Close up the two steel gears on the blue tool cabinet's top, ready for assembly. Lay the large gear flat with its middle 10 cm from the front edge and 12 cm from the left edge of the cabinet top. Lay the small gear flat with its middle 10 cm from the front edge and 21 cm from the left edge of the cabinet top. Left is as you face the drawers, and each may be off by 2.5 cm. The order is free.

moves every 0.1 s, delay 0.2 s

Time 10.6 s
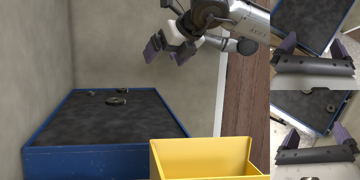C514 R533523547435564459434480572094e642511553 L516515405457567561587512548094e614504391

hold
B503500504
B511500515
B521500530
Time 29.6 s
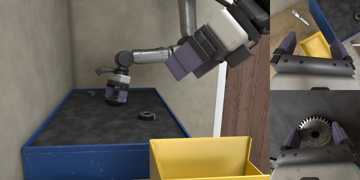C514 R474566490477595481436500577084e563512524 L519515352433567533553512584094e612504387

R519493459499485500500e503499492
R520499458499484500500e501499492
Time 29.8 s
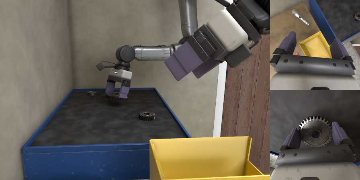C514 R477560484478595480430499572084e564512523 L519515352433567533553512584094e612504387

R518499461500483500500e498500493
R517498464500483500500e497500493
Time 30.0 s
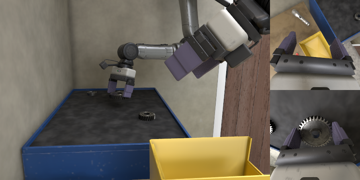C514 R482560475481595476422500563084e564511521 L519515352433567533553512584094e612504387

R517498466500483500500e495500493
R517499466500483500500e494500492
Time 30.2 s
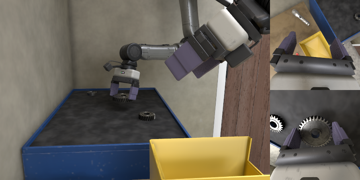C514 R486560466484595475414499552084e564512519 L519515352433567533553512584094e612504387

R516499467500484500500e493500491
R516498466500484500500e492500490
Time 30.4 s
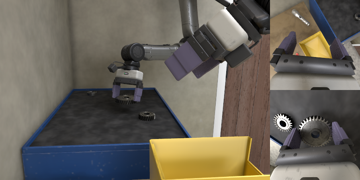C514 R490560459487595473408499540084e562512518 L519515352433567533553512584094e612504387

R517498466500483499500
R518499464499483499500
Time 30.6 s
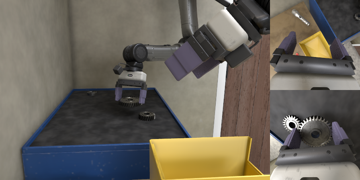C514 R494560452491595472404499529084e561511516 L519515352433567533553512584094e612504387

R518499463499484500500
R519498460500484500500e484500487
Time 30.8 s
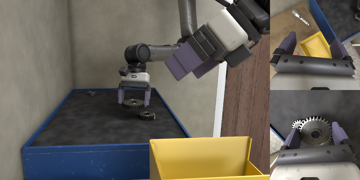C514 R498560444495596471401500516084e559511512 L519515352433567533553512584094e612504387

R520499458500485500500e477500488
R518504463500488500500e479499487
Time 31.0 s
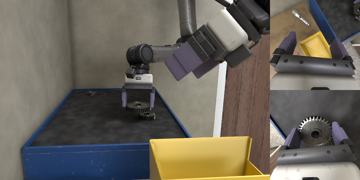C514 R502560435499595470400500504084e556511509 L519515352433567533553512584094e612504387

R515511470500491500500e480498489
R509517483e485499493
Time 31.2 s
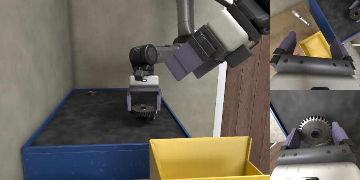C514 R507561426502595470400500492084e551511506 L519515352433567533553512584094e612504387

R502520495
R500517500
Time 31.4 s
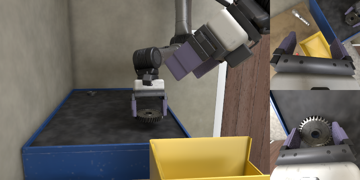C514 R510564420503596471401499486084e548511504 L519515352433567533553512584094e612504387

R499510500
R499503500
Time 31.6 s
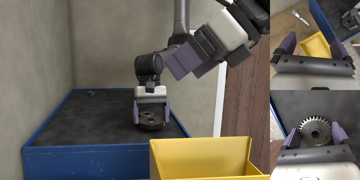C514 R510569420504596471401500487084e547510504 L519515353433567533553512584094e612504387

R500501501500500500500
R500501501
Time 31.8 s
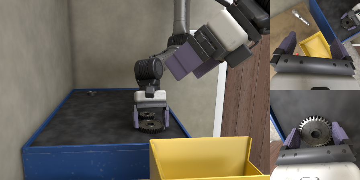C514 R510570420504595470401500487084e547510503 L519515352433567533553512584094e612504387

hold
R500502501500500500510
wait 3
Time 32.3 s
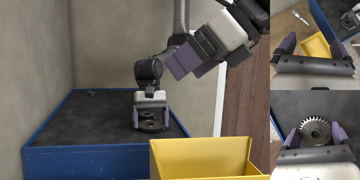C514 R510570420504595470401500487084e547510503 L519515352433567533553512584094e612504387

R500501500
hold
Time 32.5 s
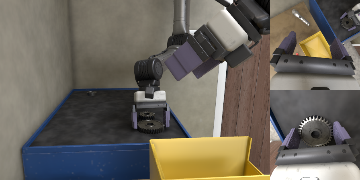C514 R510571420504595470401500487094e547510504 L519515352433567533553512584094e612504387

R500498500
R500490500
R500480501
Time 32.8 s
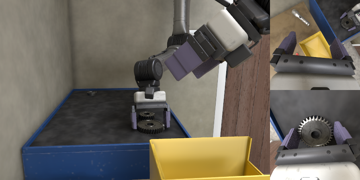C514 R510571420504595470401500487094e547510504 L519515352433567533553512584094e612504387

R500465505
R499454510501500500500e503502509
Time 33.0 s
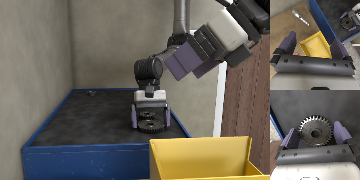C514 R510568420504595470401500487094e548511504 L519515352433567533553512584094e612504387

R498455516502500500500e501502512
R497462521e501503513
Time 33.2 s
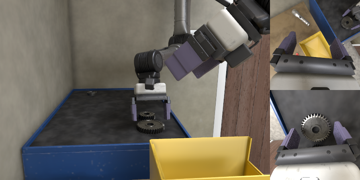C514 R510559421504595470401500487094e549511506 L519515352433567533553512584094e612504387

R498474518
R499485512
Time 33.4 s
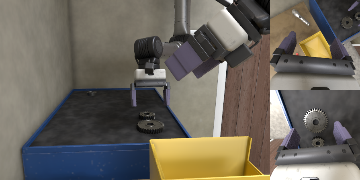C514 R509549425503596471401499487094e550512509 L519515352433567533553512584094e612504387

R499493506501500500500
hold
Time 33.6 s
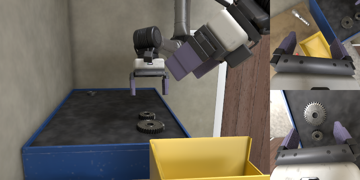C514 R509544429503596472401500487094e550512511 L519515353433567533553512584094e612504387

hold
hold
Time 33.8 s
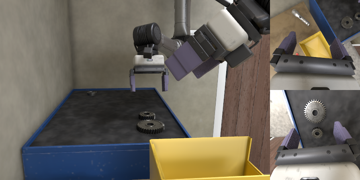C514 R509543430503596472401500487094e550512511 L519515352433567533553512584094e612504387

hold
hold
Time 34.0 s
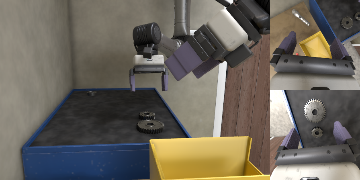C514 R509543430503596472401500487094e550512511 L519515352433567533553512584094e612504387

hold
hold
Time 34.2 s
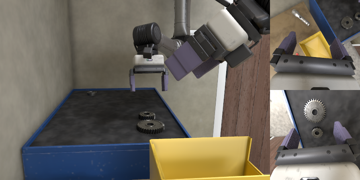C514 R509543430503596472401500487094e550512511 L519515352433567533553512584094e612504387

hold
hold
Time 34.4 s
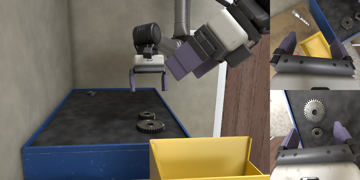C514 R509543430503596472401500487094e550512511 L519515352433567533553512584094e612504387

hold
hold
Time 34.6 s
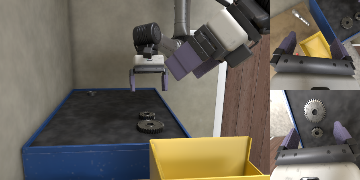C514 R509543430503596472401500487094e550512511 L519515352433567533553512584094e612504387

done
